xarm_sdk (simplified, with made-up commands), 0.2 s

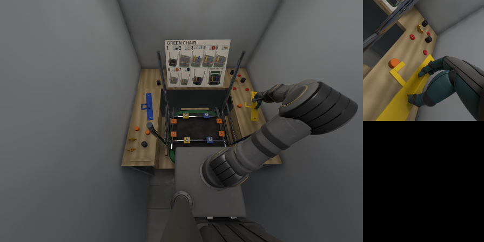R 435 -293 245, -10 -11 -99, 97 -23 -7, 47, tips 13 10 104, 21 63 105, 4 76 105. Base. Head 0 62. Camera 1 158 840, 47 0 -88, 0 -100 0
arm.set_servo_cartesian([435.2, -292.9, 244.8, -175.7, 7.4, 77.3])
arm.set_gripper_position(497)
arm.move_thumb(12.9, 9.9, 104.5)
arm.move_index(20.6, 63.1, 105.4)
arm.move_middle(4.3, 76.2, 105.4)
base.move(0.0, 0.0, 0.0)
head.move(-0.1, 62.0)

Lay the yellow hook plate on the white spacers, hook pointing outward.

arm.set_servo_cartesian([435.2, -292.6, 245.4, -175.6, 7.4, 77.3])
arm.set_gripper_position(340)
arm.move_thumb(12.8, 34.9, 99.5)
arm.move_index(18.6, 61.1, 104.4)
arm.move_middle(5.3, 54.7, 101.2)
base.move(-27.1, 0.0, 0.0)
